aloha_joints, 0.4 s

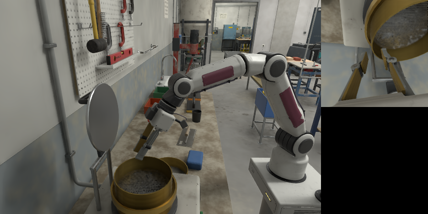R joints -16 26 78 1 43 -2, 685 190 1108, 51 15 -85, -29 96 0, 36. Camera 594 842 1540, 2 -93 -37, -100 -2 0
[-0.275, 0.462, 1.365, 0.012, 0.755, -0.030, 0.25]

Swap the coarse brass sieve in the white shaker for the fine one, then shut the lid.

[-0.152, 0.352, 1.317, 0.246, 0.773, -0.339, 0.00]
